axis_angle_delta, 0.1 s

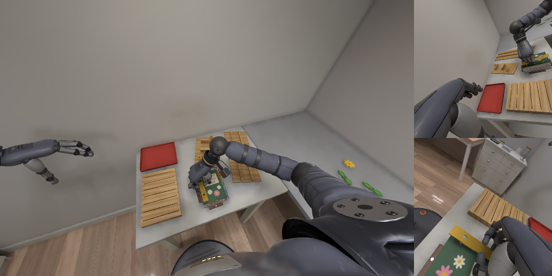R 377 -81 74, -15 -8 -98, 1 100 -9, 8, tips 18 30 106, 18 61 108, 6 44 67, -10 41 60, -21 40 54. L 484 315 281, 0 -24 -97, -51 84 -21, 96, tips 15 12 123, 21 -106 124, 4 -106 125, -13 -107 122, -28 -104 102. Base. Camera 126 -24 671, 64 -21 -74, -31 -95 0

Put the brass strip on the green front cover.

right position: 0.1 0.1 -0.2; rotation: 0.62 -0.79 0.00 3.6; gripper: 0.4; thumb: 0.0 0.2 -0.1; index: 0.1 -0.4 -0.2; middle: 0.0 0.0 0.0; ring: 0.0 0.0 0.0; little: 0.1 0.0 0.1
left position: 0.0 0.0 0.0
base: 0.0 0.0 0.0
